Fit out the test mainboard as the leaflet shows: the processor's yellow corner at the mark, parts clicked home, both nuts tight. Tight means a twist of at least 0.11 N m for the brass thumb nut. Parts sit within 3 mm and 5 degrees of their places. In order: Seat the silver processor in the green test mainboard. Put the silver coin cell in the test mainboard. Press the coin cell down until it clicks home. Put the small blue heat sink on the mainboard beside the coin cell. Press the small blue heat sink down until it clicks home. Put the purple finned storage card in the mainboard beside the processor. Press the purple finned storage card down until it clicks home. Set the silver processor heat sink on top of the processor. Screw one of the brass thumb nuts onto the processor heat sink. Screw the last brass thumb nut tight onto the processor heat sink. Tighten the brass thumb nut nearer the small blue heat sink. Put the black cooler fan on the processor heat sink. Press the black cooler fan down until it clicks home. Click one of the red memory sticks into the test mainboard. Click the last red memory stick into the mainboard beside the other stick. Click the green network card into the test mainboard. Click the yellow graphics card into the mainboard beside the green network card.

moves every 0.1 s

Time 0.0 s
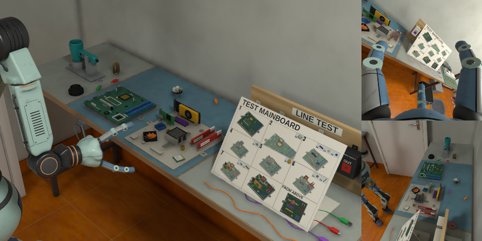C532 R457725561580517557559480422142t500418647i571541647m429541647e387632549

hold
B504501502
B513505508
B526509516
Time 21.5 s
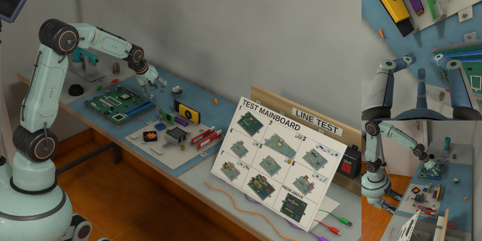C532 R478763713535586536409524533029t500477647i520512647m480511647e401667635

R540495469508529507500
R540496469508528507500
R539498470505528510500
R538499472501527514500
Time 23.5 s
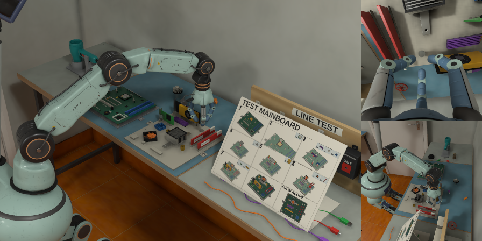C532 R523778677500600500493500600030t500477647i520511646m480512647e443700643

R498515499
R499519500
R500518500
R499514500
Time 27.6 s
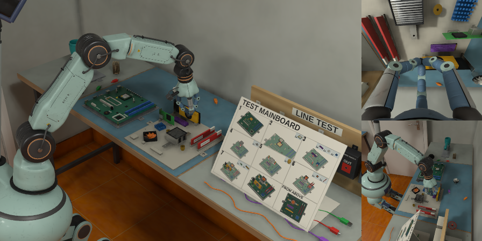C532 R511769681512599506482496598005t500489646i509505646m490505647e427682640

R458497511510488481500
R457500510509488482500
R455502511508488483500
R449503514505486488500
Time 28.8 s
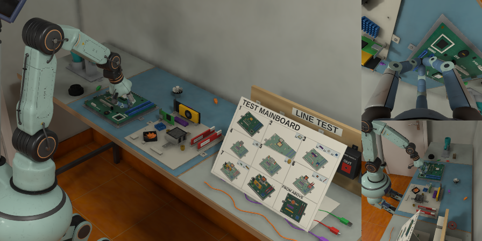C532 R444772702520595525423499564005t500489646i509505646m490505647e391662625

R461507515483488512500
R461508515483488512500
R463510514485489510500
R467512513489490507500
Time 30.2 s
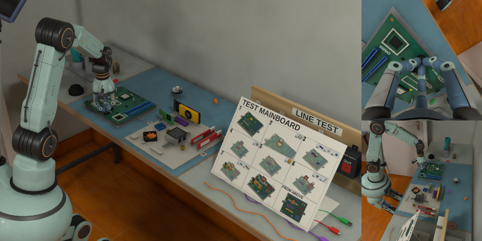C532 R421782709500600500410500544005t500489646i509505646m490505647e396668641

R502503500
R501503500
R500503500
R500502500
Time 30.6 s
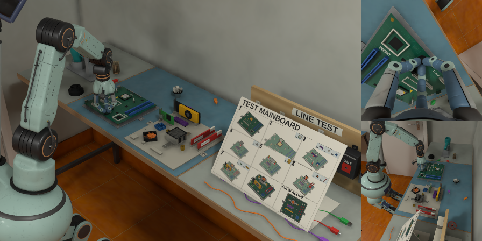C532 R421783709500600500410500544005t500490646i510506646m490506647e397668642

R500502500
hold
hold
hold
R500500500t500500499i499499499m502499499
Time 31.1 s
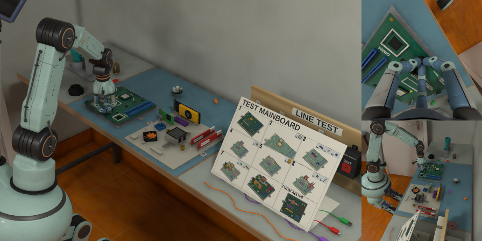C532 R421783709500600501410500544005t500490646i510506646m490506647e397668642

R500498500t500496500i502501500m498501499
R500497500t500493501i505503501m495503500
R500497500
R500497500
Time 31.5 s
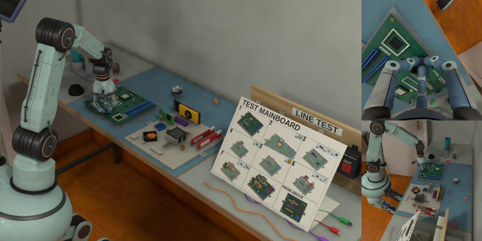C532 R421782709500600500410500544012t500485646i512507646m488507646e397668642

hold
hold
hold
Rt500506500i495497500m504497500
hold
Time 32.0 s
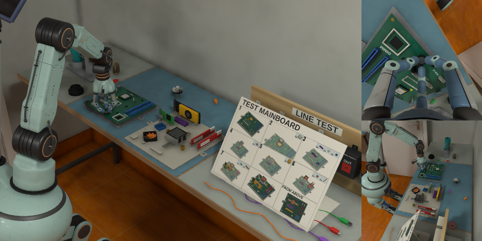C532 R421782709500600500410500544013t500486647i513507647m487507647e396668641

Rt500506500i494497500m504497500
Rt500506500i494497499m505497500
Rt500506500i494497499m505498500
Rt500506500i495497500m505498500
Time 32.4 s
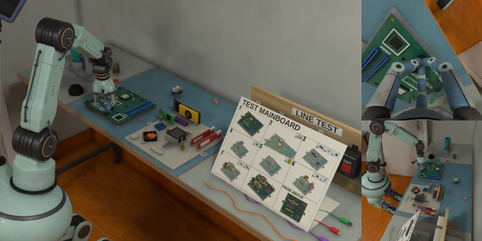C532 R421782709500600500410500544001t500493647i507505647m492505647e396668641

R500501500m505497500
R500504500t500505497i494496497m506496497
R500506500t500505497
R500506500m505497497
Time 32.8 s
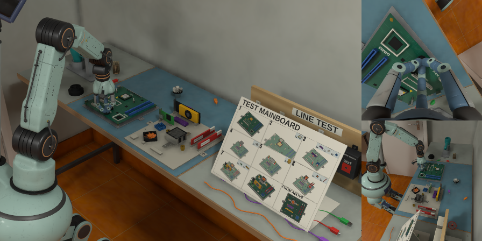C532 R421783709500600501410500544000t500493647i506504648m493504647e397668642

R501507500t500510496i489493494m511494494
R501509500t500513493i485490490m515491490
R501510500m515491491
R500511500
R500509500
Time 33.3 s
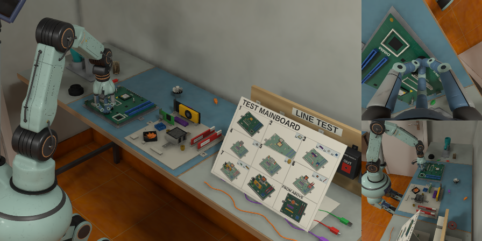C532 R421783709500600501410500544000t500494647i505504647m494504647e397668642

R500506500
R500501500
R500495500
R500492500
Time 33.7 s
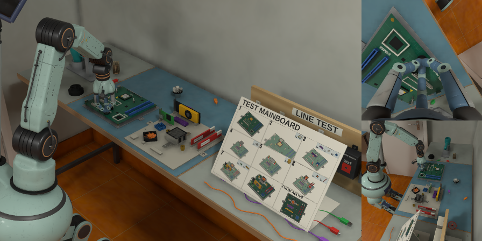C532 R421782709500600500410500544000t500494647i505504647m494504647e397668642

Rt500512494
hold
hold
R507494497501501499500t500511494i486491492m513492492
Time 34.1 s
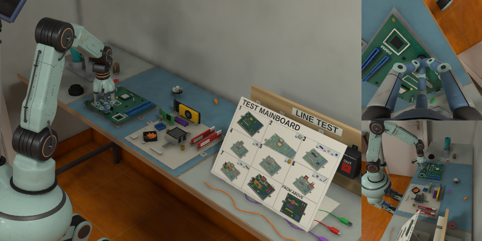C532 R421781709500600501410500544000t500494647i506504647m494504647e396668641

R515488493504502498500i487492492m512493492
R523487488510504494500t500510495i488492493m512493493
R527490486516504491500t500504498i494496497m505497497
R529492484518505488500
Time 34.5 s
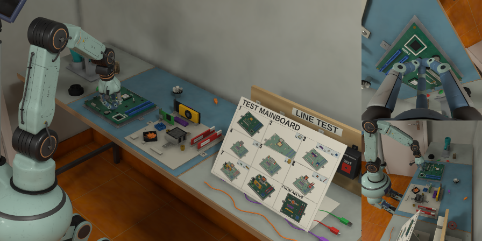C532 R432776704510598518413500549000t500494648i506504648m493504648e393664631

R532494483518506487500i495497497
R539494481512506489500
R547494479506508493500m506497497
R552496478500509497500t500505497
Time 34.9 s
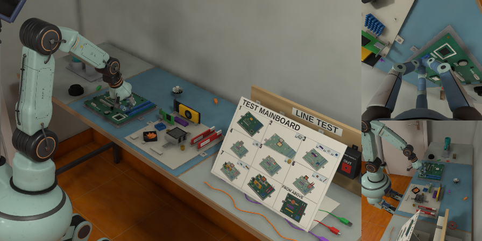C532 R450773696526592530419503558000t500494648i506505648m493504648e390662623

R553497478496509500500i494496496
R547499481490508507500
R539500485486506513500
R533501488485505515500i494497497
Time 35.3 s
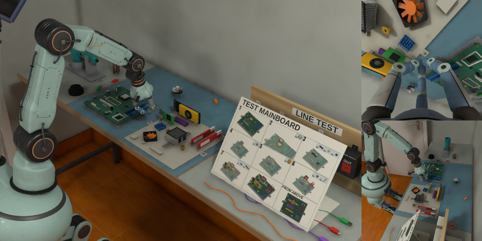C532 R467773689518597516424503565000t500494647i506504647m493504648e399665630

R529502490487505515500
R526505490490504512500t500504498
R523508491493503508500
R514510495497502503500
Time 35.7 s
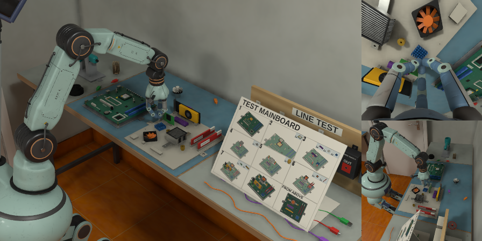C532 R479775683500600500428500570000t500493647i506505648m493504648e413673639

R506510498
R501506499
R500503500
hold
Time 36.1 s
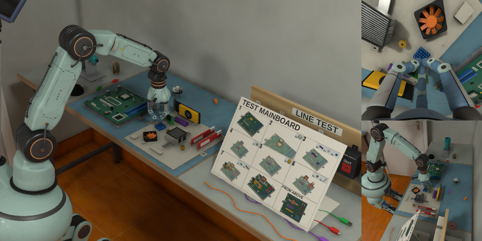C532 R480778683500600500428500570000t500493647i506505648m493504648e415674639

hold
hold
R500508500
R501516500
R501515500
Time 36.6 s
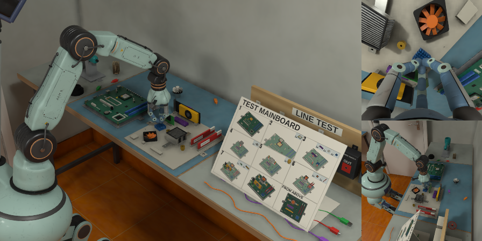C532 R480781683500600500428500570000t500493647i506505648m493504648e416675640

R500510500
R499505500
Ri495497497
Rt500504497m506498497
Rt500506497i493496496m507497496
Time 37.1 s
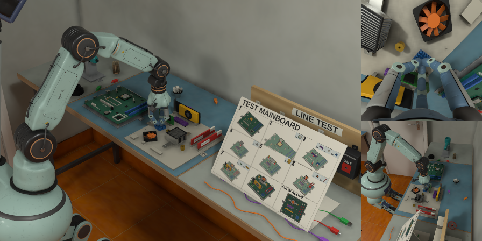C532 R480783683501600500428500570000t500493647i506504647m493504647e417676641

Rt500508496i490494494m510495494
R495502499
R490502497t500509496i490494494
R487502497m510495494
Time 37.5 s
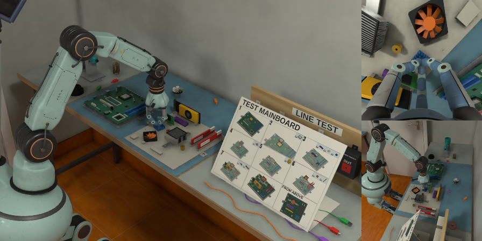C532 R477783683501600501428500570000t500494647i506504647m494504647e415675640

R488502497
R490502497
R492502498t500509496i489493494m510494494
R496502499
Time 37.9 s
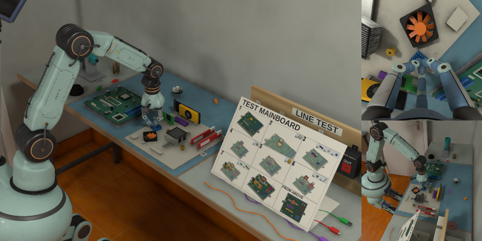C532 R474783682501600500428500570000t500494647i505504647m494504647e413673639

hold
hold
R499496499500507501500t500505496i493495495m508495495
R499489499500515501500t500491500i506502499m495503499
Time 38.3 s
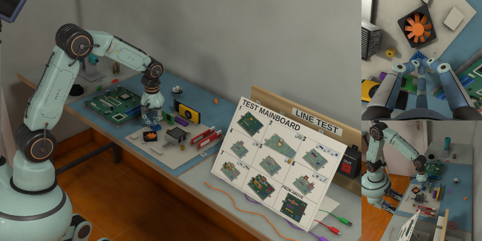C532 R473782682500600500433500575000t500493647i506504647m493504647e412673639

R500487500500528500500t500477500i520510500m481511500
R501490500500540500500t500473500i524513500m477514500
R501492501500546501500
R501493500501549501500
